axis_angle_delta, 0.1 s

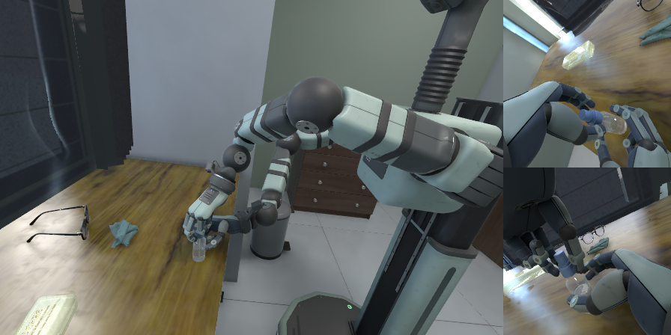R 556 161 48, 39 88 -26, 92 -40 1, 36, tips 12 15 104, 20 64 105, 5 64 105, -9 34 55. L 558 167 85, 1 0 -100, -51 -86 0, 29, tips 13 -19 104, 20 -60 105, 5 -60 105, -8 -34 56. Camera 434 624 464, 4 -92 -38, -99 -9 12

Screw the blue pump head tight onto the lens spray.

right position: 0.0 0.0 0.0; gripper: 2.1; thumb: 0.0 0.6 0.0; index: 0.0 -0.6 0.0; middle: 0.1 -0.5 0.0; ring: 0.0 0.0 0.0
left position: 0.0 0.0 0.0; gripper: 1.6; thumb: 0.0 -0.5 0.0; index: 0.0 0.7 0.0; middle: 0.0 0.7 0.0; ring: 0.1 0.0 0.0
